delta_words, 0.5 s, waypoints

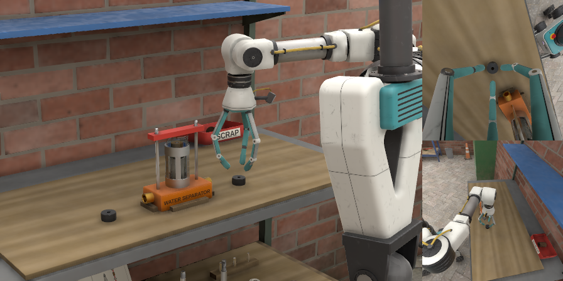R 68 571 1706, 0 100 0, -34 0 -94, 44, tips 0 -29 200, 25 14 200, -25 14 200. Base. Camera 637, 0 29 96, 100 1 0

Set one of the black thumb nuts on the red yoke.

R right 1 down 40 open 1t500500500i500500500m500500500 B500500500
